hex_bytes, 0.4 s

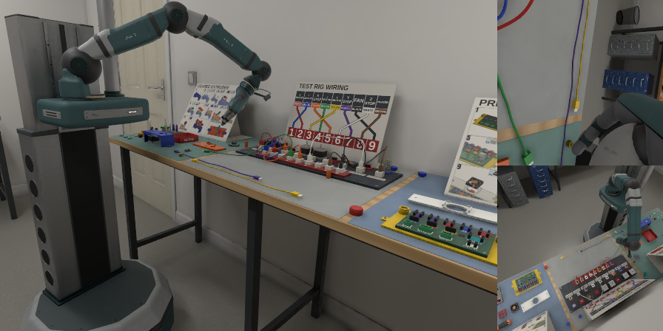R -87 160 1206, -56 72 41, -29 29 -91, 12, tips 15 27 124, 16 66 126, 6 44 74. Base. Camera 297, 1 27 96, 100 -3 0

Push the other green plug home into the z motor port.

742898B2862D695A12DE2800800800800800800800800800800800800
